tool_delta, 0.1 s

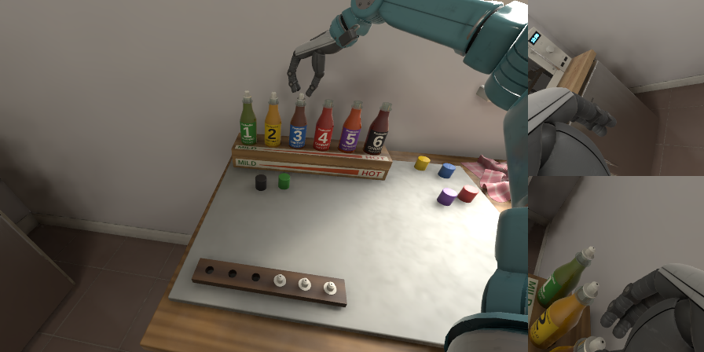R 99 198 603, -9 99 7, -77 -11 63, 23, tips 15 28 124, 24 66 125, 6 66 125. L -486 124 -90, 0 100 0, 58 0 -81, 96, tips 15 12 123, 21 -106 124, 4 -106 125. Base. Head -36 39. Camera 447, 0 63 78, 100 0 0

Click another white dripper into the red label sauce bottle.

R509497485500501494501t500500500i500500500m500500500 B500500500
